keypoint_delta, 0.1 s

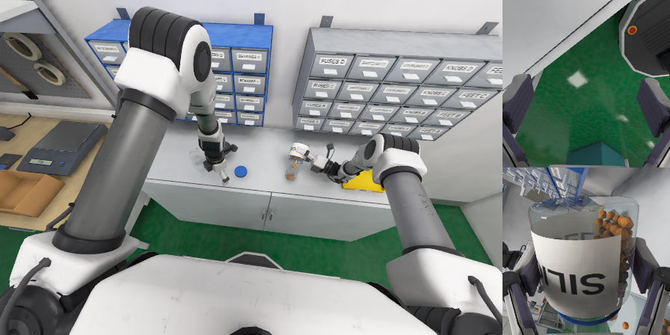R 217 623 496, -85 -8 51, 16 90 41, 78. L -146 638 372, -8 100 -4, 67 2 -75, 96. Camera 767, 0 84 55, 100 0 0

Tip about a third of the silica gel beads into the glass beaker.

R500500500501508504498491496 L500500500
